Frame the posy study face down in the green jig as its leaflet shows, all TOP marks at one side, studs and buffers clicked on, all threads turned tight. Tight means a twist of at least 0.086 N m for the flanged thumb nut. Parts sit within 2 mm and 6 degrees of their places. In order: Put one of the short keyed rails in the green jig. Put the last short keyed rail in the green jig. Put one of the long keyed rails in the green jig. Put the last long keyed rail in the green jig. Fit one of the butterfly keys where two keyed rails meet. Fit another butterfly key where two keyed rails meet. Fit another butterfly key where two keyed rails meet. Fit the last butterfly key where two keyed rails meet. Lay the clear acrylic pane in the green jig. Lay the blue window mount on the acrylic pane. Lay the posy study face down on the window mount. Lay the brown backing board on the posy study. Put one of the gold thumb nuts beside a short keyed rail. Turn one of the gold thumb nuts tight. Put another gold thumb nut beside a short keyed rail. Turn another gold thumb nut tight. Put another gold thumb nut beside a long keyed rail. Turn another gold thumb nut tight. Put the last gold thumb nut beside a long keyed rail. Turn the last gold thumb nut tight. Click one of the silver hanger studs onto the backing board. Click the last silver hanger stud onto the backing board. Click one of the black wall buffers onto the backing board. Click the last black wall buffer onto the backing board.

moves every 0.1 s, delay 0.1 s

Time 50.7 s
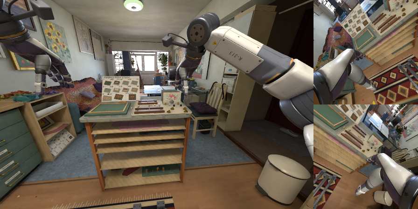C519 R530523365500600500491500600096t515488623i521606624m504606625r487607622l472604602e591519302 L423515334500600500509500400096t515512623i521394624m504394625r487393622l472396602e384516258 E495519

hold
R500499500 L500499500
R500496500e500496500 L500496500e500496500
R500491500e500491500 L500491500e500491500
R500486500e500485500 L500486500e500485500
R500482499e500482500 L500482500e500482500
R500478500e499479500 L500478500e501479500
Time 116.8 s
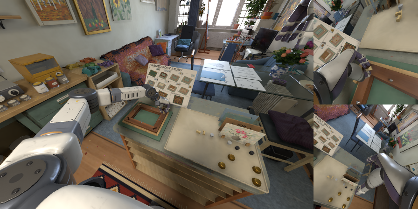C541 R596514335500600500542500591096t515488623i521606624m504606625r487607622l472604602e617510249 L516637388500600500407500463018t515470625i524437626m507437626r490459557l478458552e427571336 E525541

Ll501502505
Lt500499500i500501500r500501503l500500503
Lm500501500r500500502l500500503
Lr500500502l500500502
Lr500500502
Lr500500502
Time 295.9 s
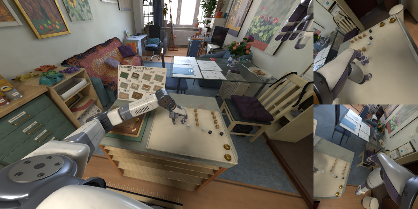C541 R596514335500600500542500591096t515488623i521606624m504606625r487607622l472604602e617511250 L540628353499600499402499480036t515479624i524428626m507427625r490460566l478461560e437599328 E525541

L562501469500503499500
L560501466500503500500
L558501463500503500500
L557500459501503499500
L554501456501503499500
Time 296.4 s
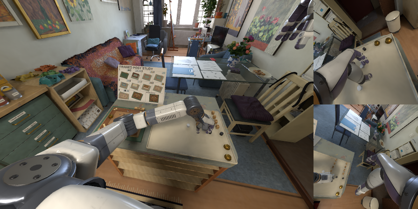C541 R596514335500600500542500591096t515488623i521606624m504606625r487607622l472604602e617511250 L572629336499600499401499485036t515479624i524428626m507427625r490460566l478461560e467601328 E525541

L552500453500503499500
L547502454500503500500e545496483
L541505458500503500500e538490488
L531510467e526486495
L518515479500501499500e514488500
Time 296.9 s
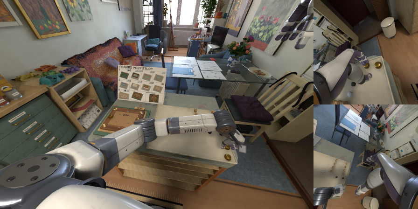C541 R596514335500600500542500591096t515488623i521606624m504606625r487607622l472604602e617511250 L594630315499600499401499490036t515479624i524428626m507427625r490460566l478461560e490599320 E525541

L508516491e504493502
L502513497e500497502
L500508499e499498502
L500503500
hold
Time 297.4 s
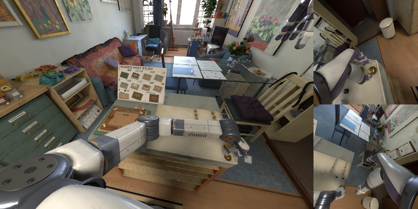C541 R596514335500600500542500591096t515488623i521606624m504606625r487607622l472604602e617511250 L600636309500600499400500491036t515479624i524428626m507427625r490460566l478461560e494596321 E525541

hold
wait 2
L500504500e500498501
L501509500e500497502
L501514500e500495503
L500517499t500495500i500506500m500505500e500494504
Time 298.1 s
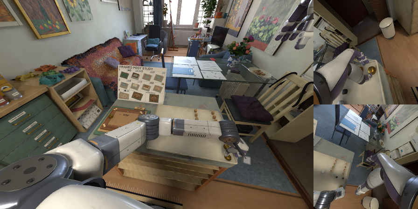C541 R596514335500600500542500591096t515488623i521606624m504606625r487607622l472604602e617511250 L600639309500600500400500490036t515479624i524428626m507427625r490460566l478461560e494595321 E525541

L500514500e500494503
L500509500t500495500i500506500m500505500e501496502
L500504500t500496500i500506500m500505500e501497502
Lt500496500i500506500m500505500
Lt500496500i500506500m500505500
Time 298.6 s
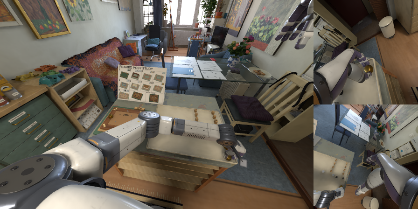C541 R596514335500600500542500591096t515488623i521606624m504606625r487607622l472604602e617511250 L600644309500600500400500490022t515473624i524436626m507435625r490460566l478461560e494592323 E525541

Lt500501500i500507500m500505500
Li500502500m500503500
Lt500493498i499504498m499502498
Lt501485497i499504498m499503498r500500498l501500497
Lt502482495i499507497m499505497r500500497
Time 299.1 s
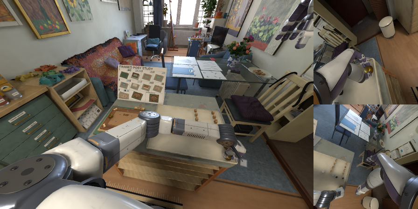C541 R596514335500600500542500591096t515488623i521606624m504606625r487607622l472604602e617511250 L600644309500600499400500490018t515473624i524440626m506439625r490460566l479461560e494592323 E525541

Lr500500497
Lt502485496i498509497m500507498r500500497l501500497
Lr500500497
Lr500500497l500500498
Lr500500497l500500498
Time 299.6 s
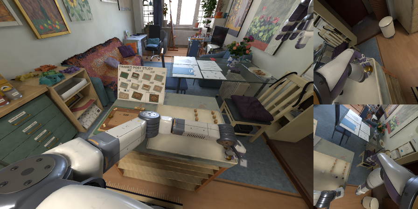C541 R596514335500600500542500591096t515488623i521606624m504606625r487607622l472604602e617511250 L600644309500600499400500490016t515470624i524440626m506439625r490460561l479461555e494592323 E525541

L500497500
L500491500r500499498l500499498e502486506
L500480501e501478510
L498468502500499500500e500477511
L490465505500496500500m500506497r500499499l500499499
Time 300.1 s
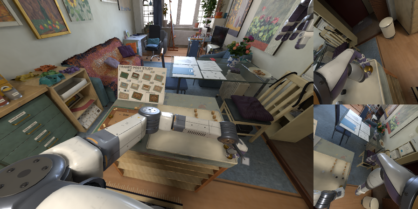C541 R596514335500600500542500591096t515488623i521606624m504606625r487607622l472604602e617511250 L600640309500600500400500490016t515470624i524440626m506439625r490460558l479460552e495588325 E525541

L479468511500491500500
L464477520500484500500
L449486527500477501500r499499499l500499499
L440493532500473501500e449500518
L437496534500472500500e448501514
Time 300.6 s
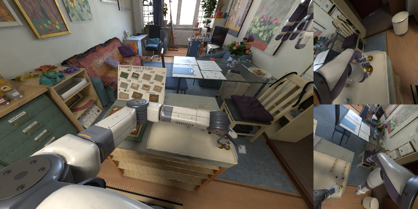C541 R596514335500600500542500591096t515488623i521606624m504606625r487607622l472604602e617511250 L583626318500600500406500465016t515470624i524440626m506439625r490459557l478458551e482583333 E525541

L435497535500471501500r500498499e446501511
L435497534500471501500e448500507
L436497534500471501500e450499504
L435497535500471501500e450498501
L435497535500471501500e451497498
